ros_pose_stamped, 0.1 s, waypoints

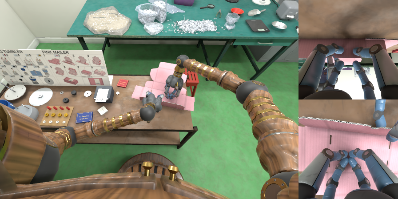R 659 -68 21, -36 15 -92, 68 72 -15, 10, tips 0 -16 179, 17 0 179, 0 13 177, -12 0 176. L 585 38 68, 73 -8 -68, -40 76 -52, 44, tips 0 32 179, 34 2 179, 0 -32 179, -32 0 179. Base. Camera 100 10 857, 52 7 -85, 14 -99 0
right_pose: {position: {x: 0.6585, y: -0.0684, z: 0.0212}, orientation: {x: -0.376, y: -0.905, z: 0.000, w: 0.199}}
right_gripper: {position: 0.0096}
right_thumb: {thumb_x: 0.0000, thumb_y: -0.0163, thumb_z: 0.1788}
right_index: {index_x: 0.0166, index_y: 0.0003, index_z: 0.1791}
right_middle: {middle_x: 0.0003, middle_y: 0.0129, middle_z: 0.1770}
right_ring: {ring_x: -0.0119, ring_y: 0.0000, ring_z: 0.1763}
left_pose: {position: {x: 0.5852, y: 0.0381, z: 0.0683}, orientation: {x: -0.303, y: 0.864, z: -0.172, w: 0.362}}
left_gripper: {position: 0.0438}
left_thumb: {thumb_x: 0.0000, thumb_y: 0.0319, thumb_z: 0.1787}
left_index: {index_x: 0.0337, index_y: 0.0024, index_z: 0.1792}
left_middle: {middle_x: 0.0000, middle_y: -0.0315, middle_z: 0.1787}
left_ring: {ring_x: -0.0322, ring_y: 0.0005, ring_z: 0.1788}
base: {forward: 0.0000, left: 0.0000, turn_left: 0.000}

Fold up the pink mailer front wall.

right_pose: {position: {x: 0.6543, y: -0.0682, z: 0.0085}, orientation: {x: -0.375, y: -0.905, z: 0.005, w: 0.203}}
right_gripper: {position: 0.0282}
right_thumb: {thumb_x: 0.0000, thumb_y: -0.0169, thumb_z: 0.1792}
right_index: {index_x: 0.0167, index_y: 0.0004, index_z: 0.1792}
right_middle: {middle_x: -0.0054, middle_y: 0.0309, middle_z: 0.1848}
right_ring: {ring_x: -0.0393, ring_y: 0.0042, ring_z: 0.1872}
left_pose: {position: {x: 0.5946, y: 0.0377, z: 0.0690}, orientation: {x: -0.302, y: 0.860, z: -0.177, w: 0.371}}
left_thumb: {thumb_x: 0.0000, thumb_y: 0.0308, thumb_z: 0.1782}
left_index: {index_x: 0.0317, index_y: 0.0000, index_z: 0.1788}
left_ring: {ring_x: -0.0327, ring_y: 0.0006, ring_z: 0.1784}
base: {forward: 0.0000, left: -0.0001, turn_left: -0.001}
